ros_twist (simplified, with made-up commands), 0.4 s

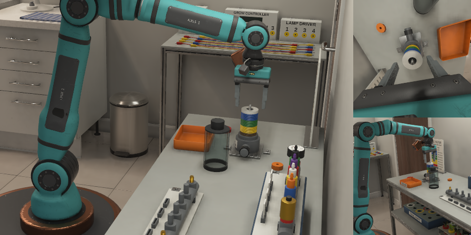R 687 202 166, 0 0 -100, -99 -16 0, 74. Camera 1161 -1556 767, -36 87 -34, 92 39 2

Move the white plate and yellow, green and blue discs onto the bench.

twist: {linear: {x: 0.001, y: 0.001, z: -0.134}, angular: {x: 0.00, y: 0.00, z: 0.00}}
gripper: {position: 0.074}
